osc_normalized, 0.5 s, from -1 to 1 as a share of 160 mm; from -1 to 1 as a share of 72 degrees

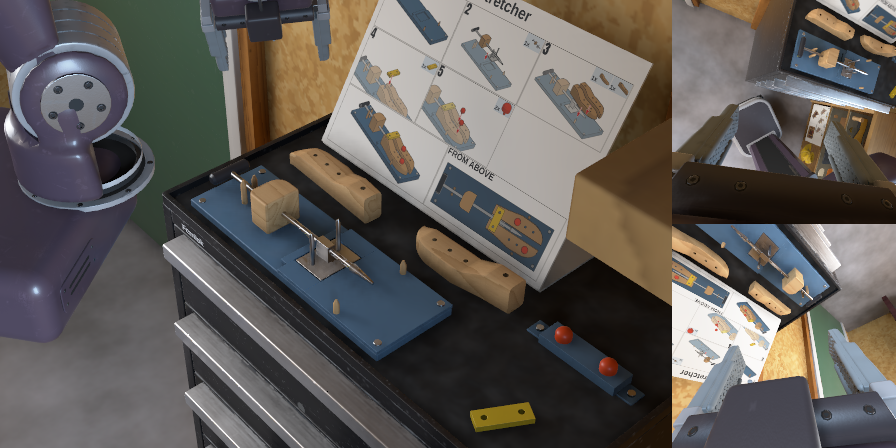R 244 -330 337, 43 5 -90, -27 96 -7, 94. L 337 10 323, 11 -42 -90, -54 -79 30, 94. Base. Camera -711 -621 917, 75 18 -63, 22 -98 -1

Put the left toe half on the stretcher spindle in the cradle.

[-0.009, 0.012, 0.005, 0.000, 0.000, 0.000, -1.00, -0.010, 0.012, 0.002, 0.000, 0.000, 0.000, -1.00, 0.033, -0.064, 0.029]
